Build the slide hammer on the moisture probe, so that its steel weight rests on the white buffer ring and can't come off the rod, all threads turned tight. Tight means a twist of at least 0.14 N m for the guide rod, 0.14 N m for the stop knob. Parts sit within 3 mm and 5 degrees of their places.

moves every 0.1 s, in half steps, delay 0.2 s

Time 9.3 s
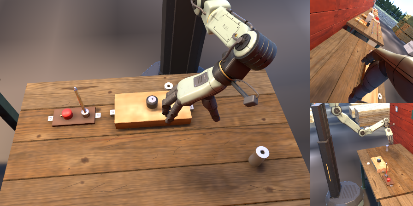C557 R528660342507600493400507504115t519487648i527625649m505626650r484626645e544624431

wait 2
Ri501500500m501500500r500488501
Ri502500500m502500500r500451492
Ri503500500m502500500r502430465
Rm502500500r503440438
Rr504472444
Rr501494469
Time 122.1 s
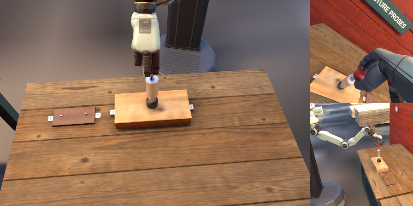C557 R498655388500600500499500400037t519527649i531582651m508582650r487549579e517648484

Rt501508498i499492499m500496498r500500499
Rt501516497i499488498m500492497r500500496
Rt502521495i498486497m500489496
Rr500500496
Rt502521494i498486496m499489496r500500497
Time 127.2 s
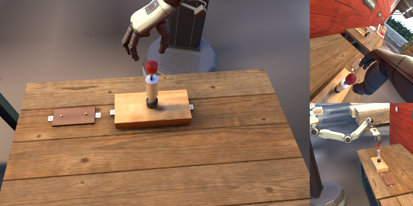C557 R495641392498600493404496473068t519512649i531599650m508599650r487549578e534637475

R448484561472508505500r500500501
R443482565472508505500
R447486559474508505500
R457490547478508504500
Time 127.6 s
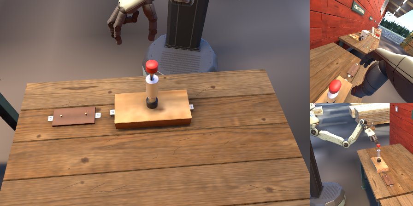C557 R484637404493596473403488481084t519504649i531607650m508607649r487548580e529650482

R473494530486504504500
R489496513494502502500
hold
hold
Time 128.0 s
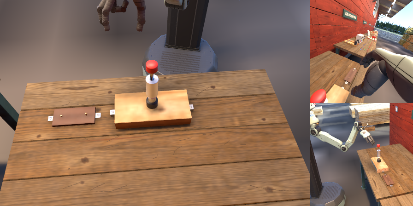C557 R476635412490591460402483486084t519504649i531607650m508607649r487548580e524660489

hold
hold
R502500499
R501502498
hold
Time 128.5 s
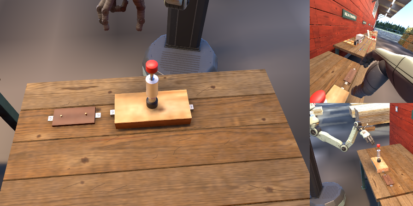C557 R475635412490591460402483487084t519504649i531607650m508607649r487548580e524660489

hold
hold
hold
hold
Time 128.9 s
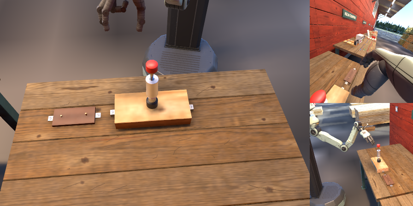C557 R476635412490591460402483487084t519504649i531607650m508607649r487548580e524660489

hold
hold
hold
hold
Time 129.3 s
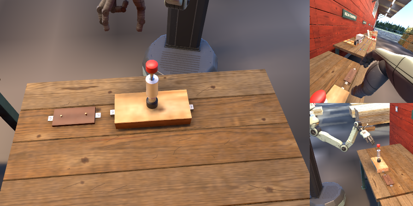C557 R476635412490591460402483487084t519504649i531607650m508607649r487548580e524660489

hold
hold
hold
hold
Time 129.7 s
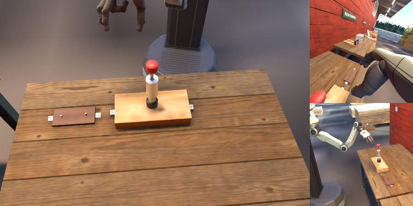C557 R476635412490591460402483487084t519504649i531607650m508607649r487548580e524660489

done
